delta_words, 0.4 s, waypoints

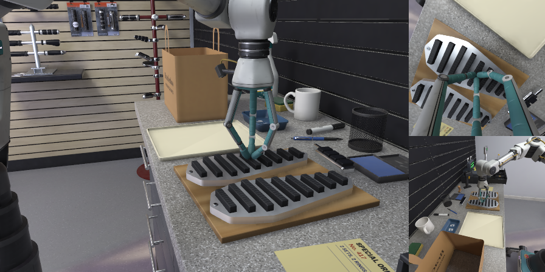R 98 276 678, 1 100 1, 94 -1 34, 3, tips 0 -9 200, 6 3 199, -7 3 199. Base. Camera 323, 0 33 94, 100 1 0

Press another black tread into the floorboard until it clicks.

R right 4 up 9 tipleft 1 open 6t500501500i504504502m499503502 B499500500
